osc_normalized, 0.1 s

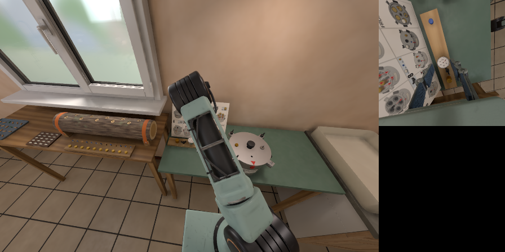R 584 167 153, -1 0 -100, -100 3 1, 51. Base. Camera 1 143 797, 70 7 -71, 11 -99 0

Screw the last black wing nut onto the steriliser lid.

[-0.003, 0.130, -0.064, -0.003, 0.004, 0.075, 0.26, 0.000, 0.000, 0.000]
